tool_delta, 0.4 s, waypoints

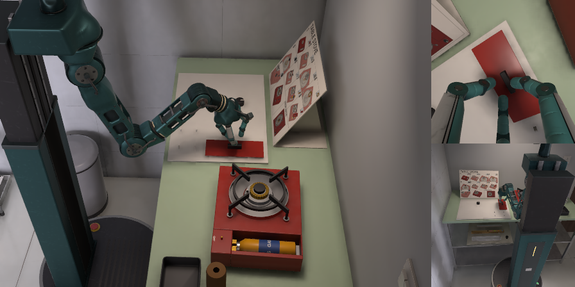R 73 1305 1362, 26 97 -1, -86 22 -47, 30, tips 0 -23 152, 20 12 153, -20 12 153. Base. Camera 1370, 0 70 71, 100 -1 0

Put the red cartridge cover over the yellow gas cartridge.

R496508527501500500501t500500500i500500500m500500500 B500500500
